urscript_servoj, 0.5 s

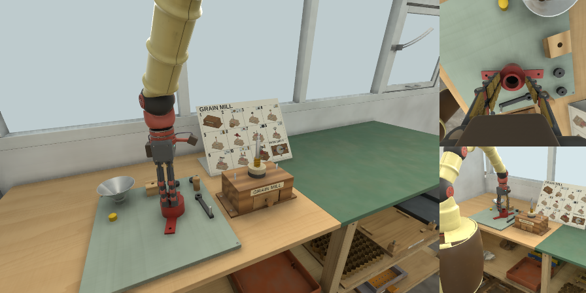R joints 7 44 22 72 0 42 -60, 713 -79 66, -1 0 -100, 80 -60 -1, 62. Torso joints 342. Base. Camera 231 163 428, 68 -63 -38, -69 -73 -2
servoj([0.1148, 0.7610, 0.3890, 1.2559, -0.0050, 0.7409, -1.0409])
rq_move(135)
set_torso([0.342])
set_base([0.000, 0.000, 0.0000])

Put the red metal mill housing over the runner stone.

servoj([0.1148, 0.7712, 0.3818, 1.2609, -0.0055, 0.7344, -1.0357])
rq_move(213)
